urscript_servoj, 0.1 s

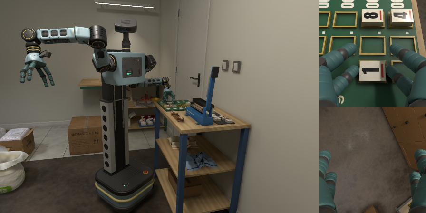R joints 126 25 72 101 -99 -94 -67, 164 -655 320, 40 -13 -91, 38 -88 30, 112, tips 19 -66 131, 19 66 131, -19 66 131, -19 -66 131. L joints -50 -5 63 127 86 -89 5, 177 393 42, 57 -41 -71, -59 -81 -1, 45, tips 19 31 131, 19 -30 131, -19 -29 130, -19 28 131. Torso joints 719. Base. Camera 1184 -1019 468, -60 76 -27, 78 63 2
servoj([2.2042, 0.4431, 1.2504, 1.7697, -1.7244, -1.6435, -1.1658]) # right
rq_move(0) # right
set_thumb([0.019, -0.066, 0.131]) # right
set_index([0.019, 0.066, 0.131]) # right
set_middle([-0.019, 0.066, 0.131]) # right
set_ring([-0.019, -0.066, 0.131]) # right
servoj([-0.8698, -0.0815, 1.0988, 2.2087, 1.4984, -1.5605, 0.0911]) # left
rq_move(153) # left
set_thumb([0.019, 0.031, 0.131]) # left
set_index([0.019, -0.030, 0.131]) # left
set_middle([-0.019, -0.029, 0.130]) # left
set_ring([-0.019, 0.028, 0.131]) # left
set_torso([0.719])
set_base([0.000, 0.000, 0.0000])

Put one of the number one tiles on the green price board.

servoj([-0.8699, -0.0828, 1.1043, 2.2071, 1.5093, -1.5644, 0.0880]) # left
rq_move(152) # left
set_index([0.019, -0.031, 0.131]) # left
set_middle([-0.019, -0.030, 0.131]) # left
set_ring([-0.019, 0.031, 0.131]) # left
